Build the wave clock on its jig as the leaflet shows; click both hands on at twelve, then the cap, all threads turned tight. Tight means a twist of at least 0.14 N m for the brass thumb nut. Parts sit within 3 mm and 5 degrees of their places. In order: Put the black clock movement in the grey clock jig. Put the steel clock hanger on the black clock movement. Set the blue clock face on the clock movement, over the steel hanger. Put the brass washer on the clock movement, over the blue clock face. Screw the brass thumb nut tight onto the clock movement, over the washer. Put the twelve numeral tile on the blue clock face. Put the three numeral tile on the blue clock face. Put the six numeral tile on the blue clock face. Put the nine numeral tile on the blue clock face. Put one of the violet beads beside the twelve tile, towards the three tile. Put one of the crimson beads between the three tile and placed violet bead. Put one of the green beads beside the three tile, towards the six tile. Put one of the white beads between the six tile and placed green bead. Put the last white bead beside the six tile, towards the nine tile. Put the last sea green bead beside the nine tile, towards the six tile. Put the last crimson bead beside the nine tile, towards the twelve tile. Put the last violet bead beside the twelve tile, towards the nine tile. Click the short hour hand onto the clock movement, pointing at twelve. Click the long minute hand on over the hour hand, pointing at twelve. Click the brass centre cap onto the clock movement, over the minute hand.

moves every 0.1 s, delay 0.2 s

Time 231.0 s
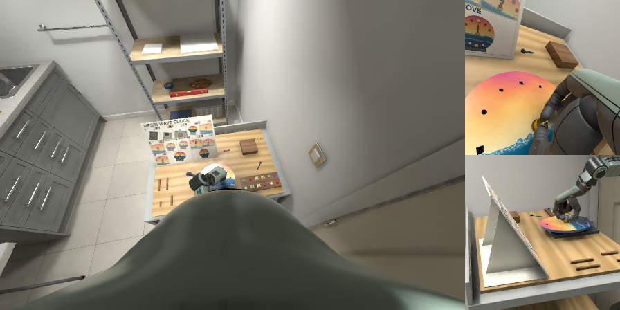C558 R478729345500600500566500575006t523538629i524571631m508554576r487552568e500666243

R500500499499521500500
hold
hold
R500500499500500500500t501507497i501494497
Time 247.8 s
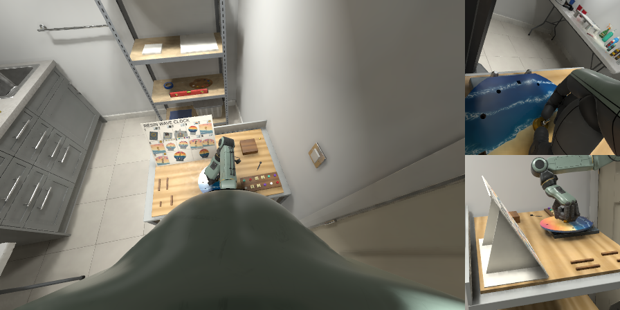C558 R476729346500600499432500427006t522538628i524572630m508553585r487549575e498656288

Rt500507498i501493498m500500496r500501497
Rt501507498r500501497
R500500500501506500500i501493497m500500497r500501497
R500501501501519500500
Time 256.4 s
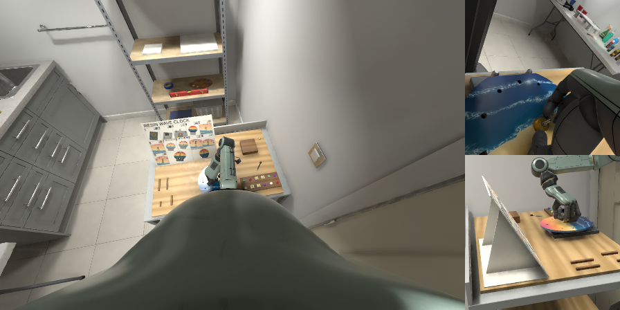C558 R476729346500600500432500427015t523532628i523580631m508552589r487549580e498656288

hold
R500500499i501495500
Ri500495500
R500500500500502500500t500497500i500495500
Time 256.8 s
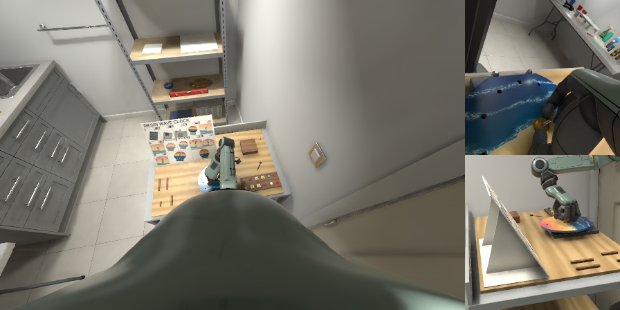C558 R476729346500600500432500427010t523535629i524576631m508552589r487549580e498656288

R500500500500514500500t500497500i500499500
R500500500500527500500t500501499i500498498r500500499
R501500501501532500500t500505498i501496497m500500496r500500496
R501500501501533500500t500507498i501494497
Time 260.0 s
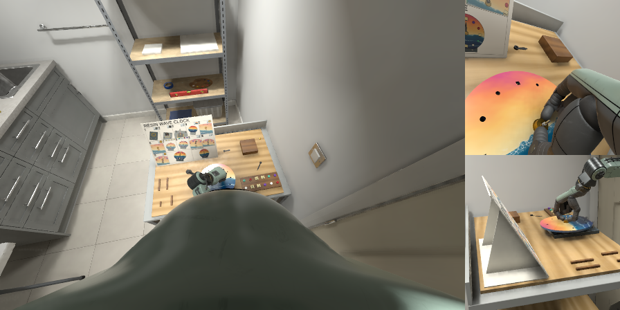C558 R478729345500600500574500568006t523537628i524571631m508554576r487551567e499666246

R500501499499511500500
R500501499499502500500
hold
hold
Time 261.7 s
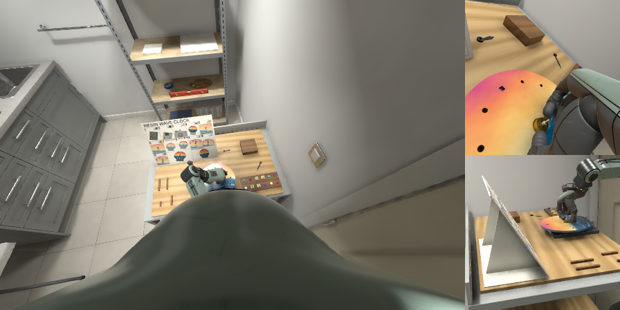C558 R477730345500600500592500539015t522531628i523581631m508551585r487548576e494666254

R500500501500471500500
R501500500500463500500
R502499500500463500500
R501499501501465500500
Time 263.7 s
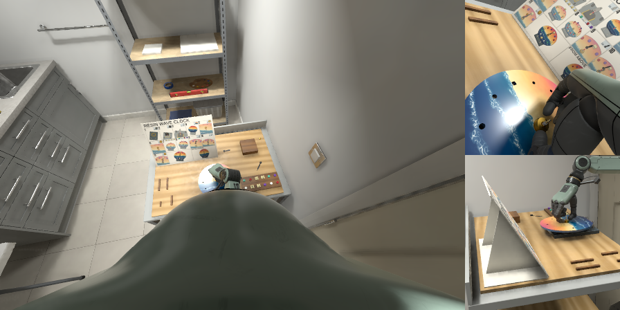C558 R477730346500600500433500574016t522532628i523581631m508552589r487548580e500666240

R499501500499462500500
R499501500499460500500
R499500500499458500500
R499500500499458499500
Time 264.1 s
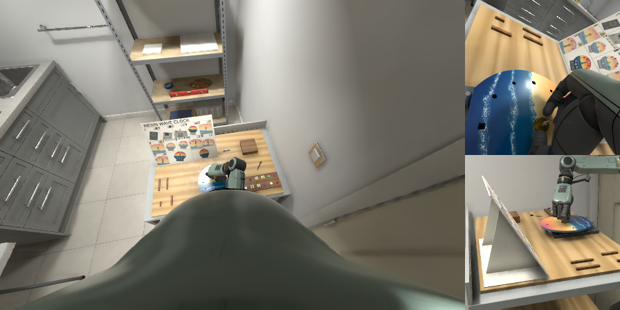C558 R477730346500600500404500528016t522532628i523581631m508552589r487548580e501666255

R499500499499458499500
R499500499499458499500
R499500499499458499500
R499500499499461499500
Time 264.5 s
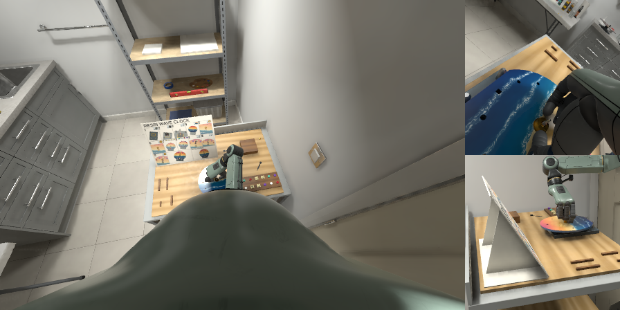C558 R476730346500600501407500464016t522532628i523581631m508552589r487548580e501662274

R500500499499476499500
hold
hold
hold
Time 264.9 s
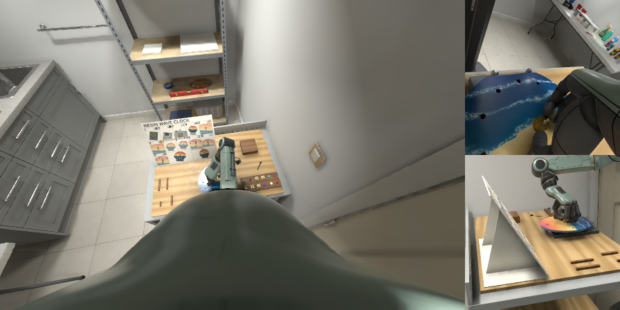C558 R476730346500600500432500427016t522532628i523581631m508552589r487548580e498657287

hold
R500500500
R500500499
hold
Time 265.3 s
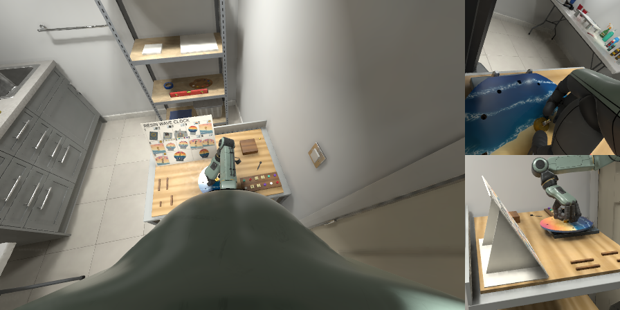C558 R476730346500600500432500427016t522532628i523581631m508552589r487548580e498657287

hold
hold
hold
Rt500503500i500496500
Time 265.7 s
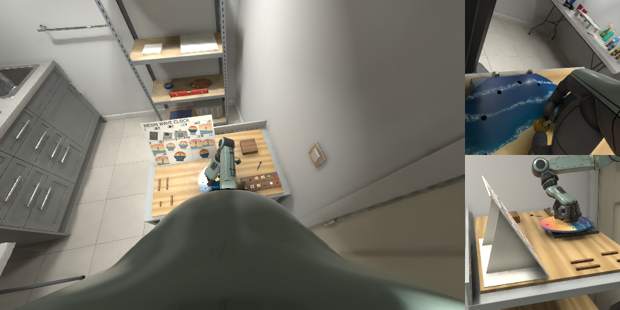C558 R476730345500600500432500427016t522532628i523581631m508552589r487548580e498657287

R500500501t500505500i500495500
Ri501495500
Ri501495500
Ri501495500
Rt500498500i500495500
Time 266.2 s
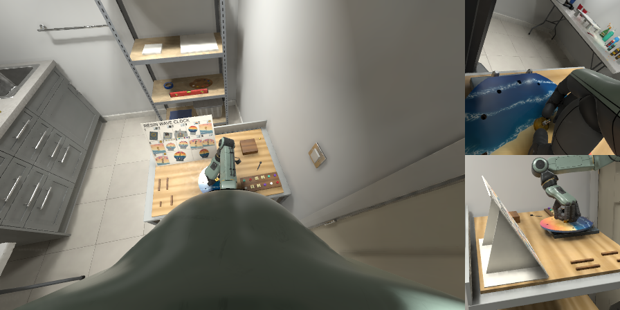C558 R476730346500600500432500427010t522535628i523576631m508552589r487548580e498657287

Rt500500499i500497498
Rt501507497i501493496m500500497r500501497
Rt502513495i503488493m500500496r500500496
Rt502514495i503487493
Rt501511496i502488494m500500496r500500497
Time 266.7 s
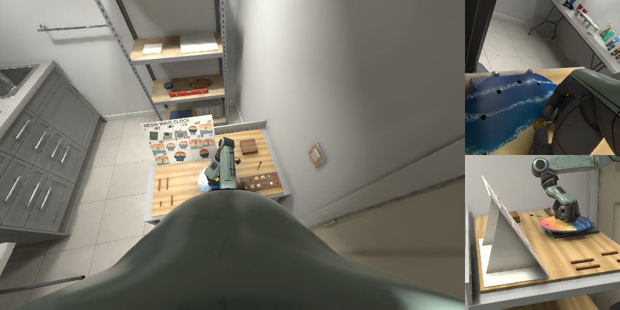C558 R476730346500600500432500427007t522536628i524572630m508552589r487548579e498657287

Rt500508497i500491496m500500496r500500497
Rt500509497i501489495m500500496r500500497
R500500500t501507498i502491496m500500496r500500497
R500500500500508500500t501507497i502490495m500500496r500501497
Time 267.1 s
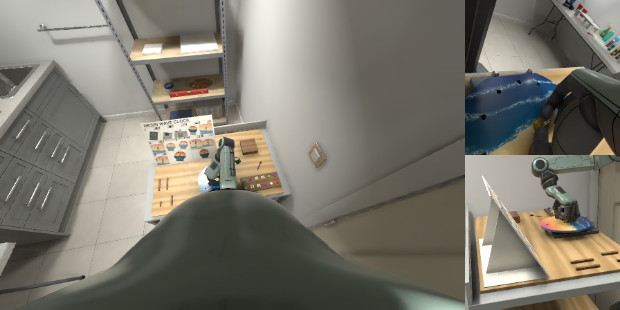C558 R476730346500600500432500427006t522537628i524572631m508553583r487549574e498657287

R500500501500522500500i502491495r500501497
R501500501500531500500m500500497r500501497
R501500500500534500500t501510496i502489494m500501498r500501497
R501500500501535500500t501511495i502487493m500501498
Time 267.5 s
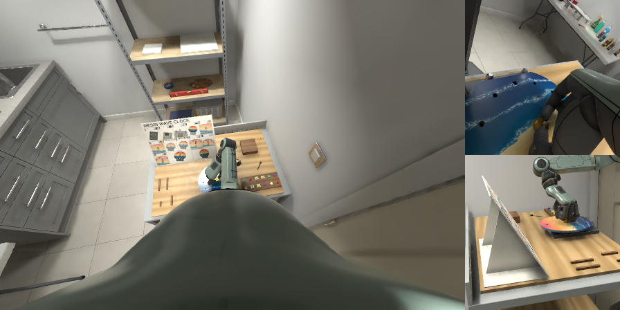C558 R476729346501600500421500438006t522537628i524572631m508553578r487549571e499658284

R502500501501535501500t501513494i502486492m500501499r500502499
R502500501501535501500t502515493i503484491
R501500501501535500500t502517493i504482490
R501500501501535500500
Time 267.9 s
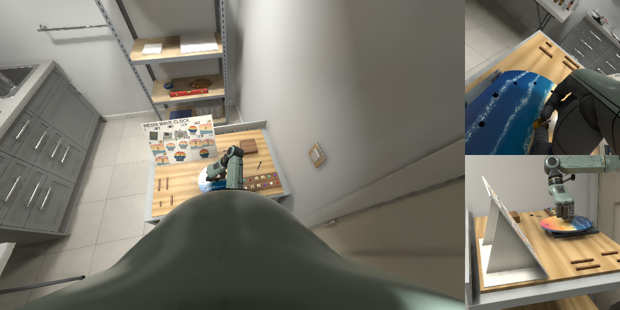C558 R476729346500600499401500486006t522537628i524572631m508554576r487551568e501663270

R502500500501535500500t502517492
R502500499501535500500
R501500499501535500500
R501500500501534500500
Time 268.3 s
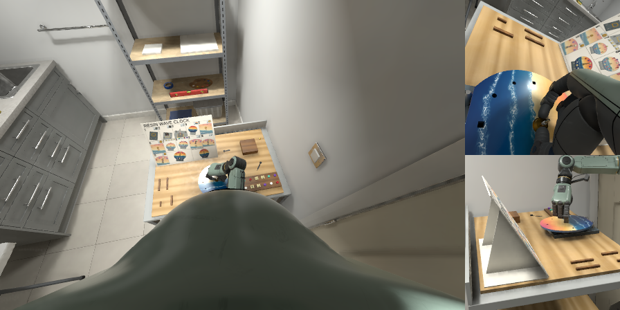C558 R477729346500600500408500539005t520538628i529572631m508554576r487552568e501666254

R501500500501531500500t506516492i499483489
R501500500501528500500
R501500500500525500500
R502500500500524500500
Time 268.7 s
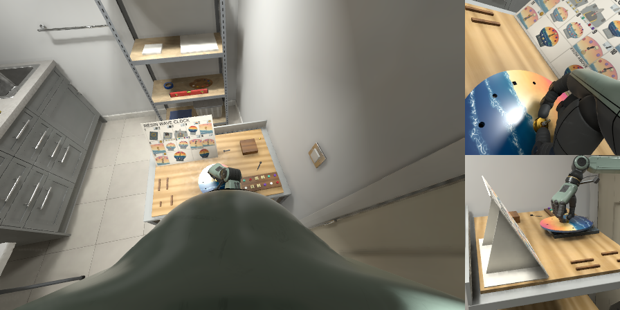C558 R477729346500600500439500579005t520538628i528572631m508554576r487552568e500666240

R502500499501523500500
R501500499501522500500t502515493i503484490r500500499
R501500499500522500500t502516492i504483489
R501500499500523500500t502515493i503484490
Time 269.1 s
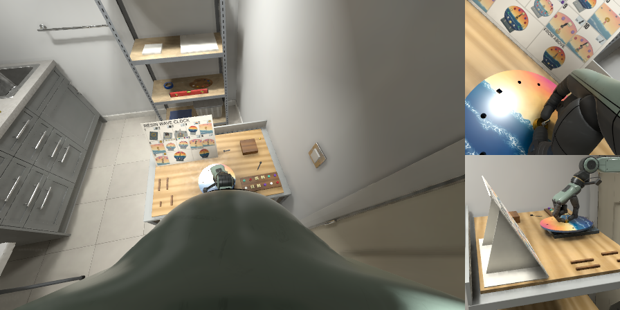C558 R478730346500600500473500596006t524538628i524572631m508554576r487552568e502666233

R500500499500523500500i501483489
R499500499500523500500t502517492i495483489
R501500499500524499500
R501500499500526500500t504515493i501484490
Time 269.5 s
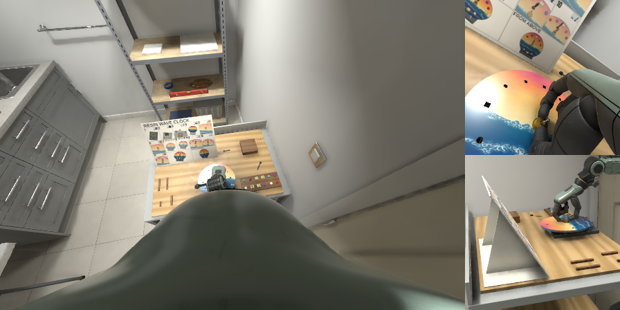C558 R477729346500600500507500600006t523538628i526572631m508554576r487552567e503666233

R501500499500527500500t504511495i499488492m500501499
R501500499500529500500i499488493
R500501499500533500500t505510495i499489494
R499501499500535500500t505511495
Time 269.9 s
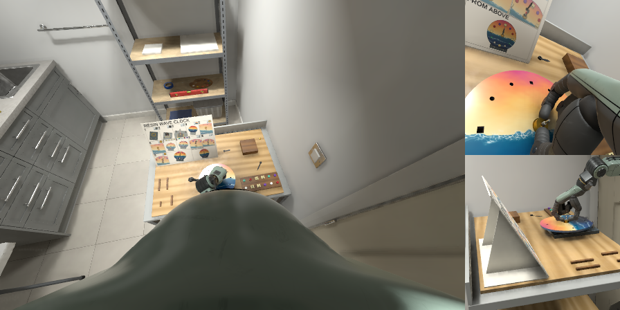C558 R478729345500600500545500589006t521538629i527572631m508554576r487552567e503666238

R499501499499535500500t506513494i502489495
R498501500499527500500t505515493i502487494m500499500
R498501500499512500500t506517492i503486493
R499501501t506517491i503485492
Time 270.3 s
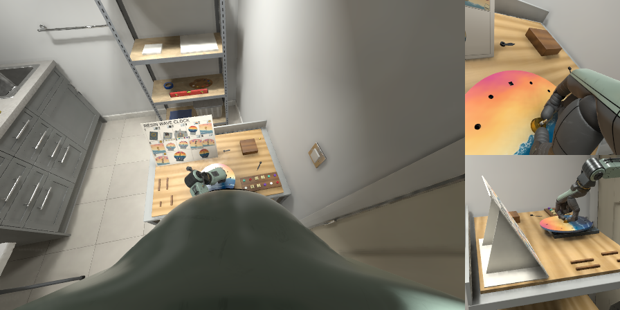C558 R478729345500600501583499555006t521537629i524571630m508555575r487552567e497666249

hold
hold
Rt502509496i499492496
Rt499500500i499500500
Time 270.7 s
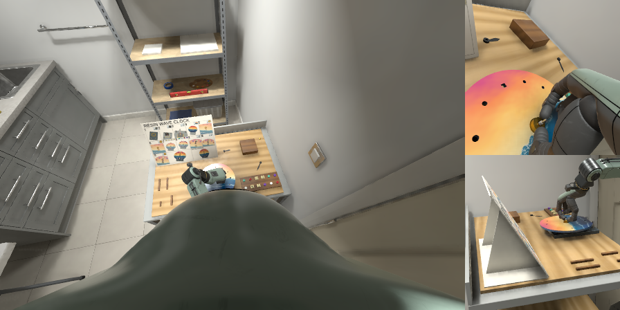C558 R478729345501600500589499546006t523537629i527571630m508554575r487552567e495666252

R498501502500500501500i499501500
Rt500499500
Rt500498500i499502500
R499501501t500497500
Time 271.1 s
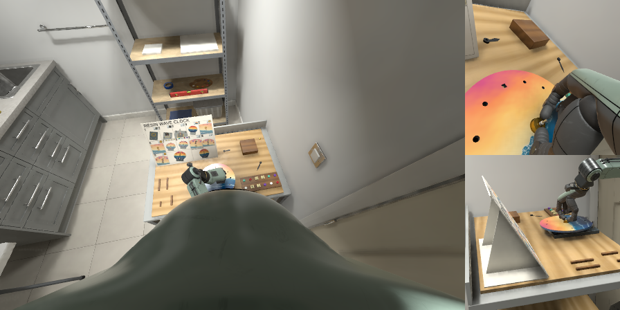C558 R478729345501600500589499546006t521537629i526571630m508554575r487552567e495666252

Rt500495500i499506500m500500501r500500501
Rt501495500i499508500m500499506r500498506
Rt501498500i499507500m500500508
Ri499504500m500501508r500499506
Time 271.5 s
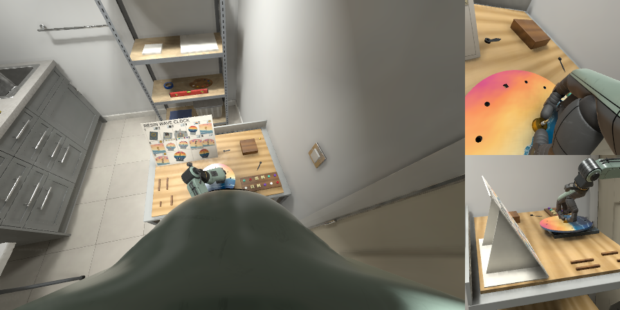C558 R478729345500600500589500546010t521534629i525574630m508554575r487552567e495666252

Ri499501500m500500507r500499507
Ri499500500m500499506r500499506
R500500500500491500500m500499505r500499505
R501500501500475500500
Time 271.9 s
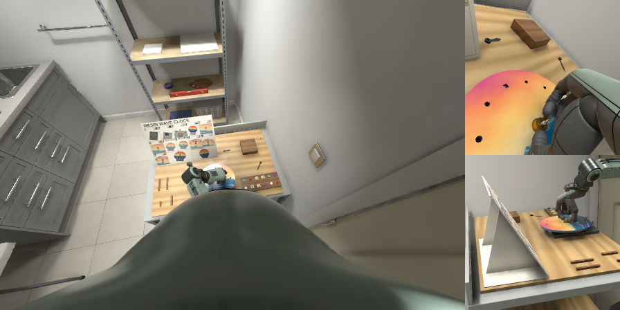C558 R478729345500600500589500546016t522532629i524581630m508554585r487550575e495666252

R501500500500466500500
R501500500500465500500
R500500500501466500500
R499500501501469500500
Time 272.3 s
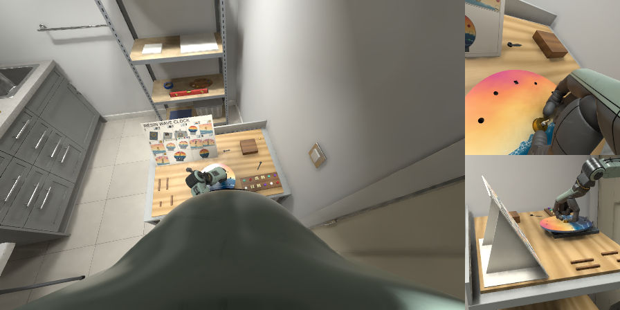C558 R478730345500600499570500571015t522532629i523580630m508553589r487549579e500666245

R500500501500472500500
R500500501500474501500
R500500501501476501500
R500500500501478500500
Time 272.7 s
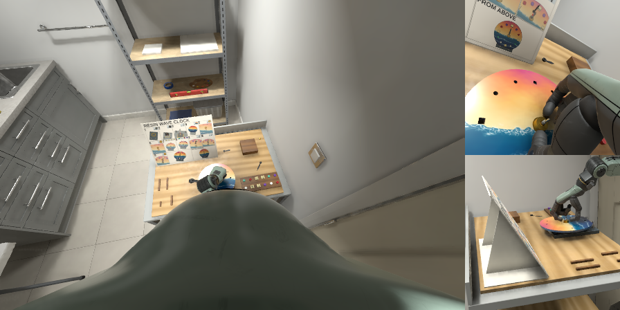C558 R478730345501600499529501596015t522532629i523580630m508553589r487549580e503666235

R500500501501478500500
R500500501500478501500
R500500500500478500500
R499500501500478500500
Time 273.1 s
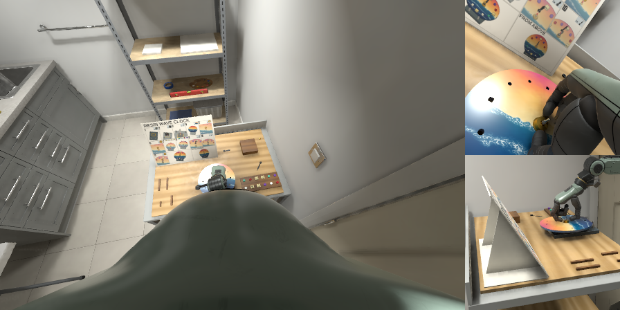C558 R477730346501600500493500600015t522532629i523580630m508553589r487549580e503666232

R499500501500478500500
R500500500500477500500
R500501500499475500500
R499500501499474500500
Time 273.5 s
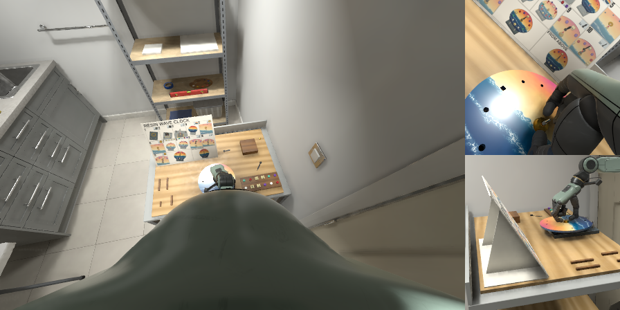C558 R477730346500600500460500592015t522532629i523580630m508553589r487549580e501666235

R499500500499471500500
R499501500500469500500
R500501501500466500500
R500500500499463500500
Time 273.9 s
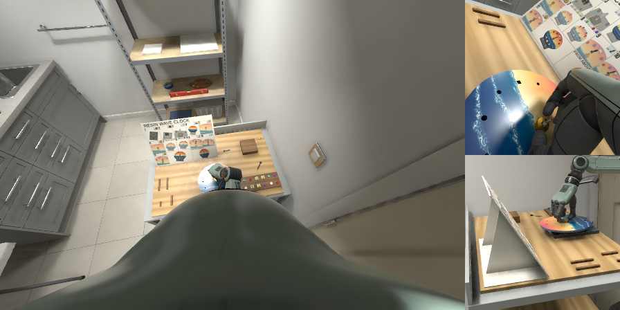C558 R477730346500600500427500568015t522532629i523580630m508553589r487549580e500666243

R499500500499461500500
R499501500499462499500
R499500500499475499500
R500500500499491500500
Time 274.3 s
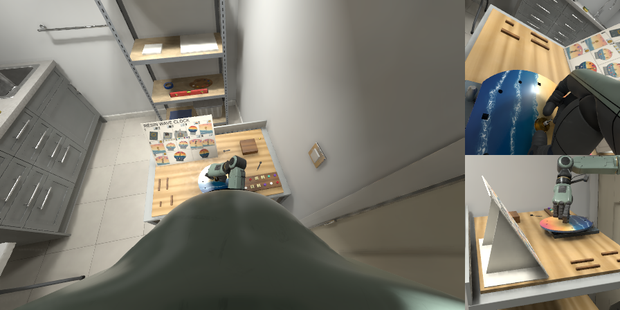C558 R476730346500600501402500519015t522532629i523580630m508553589r487549580e501665260

R500500499499498500500
hold
Rt500501500i500499500
Rt500505500i500496500
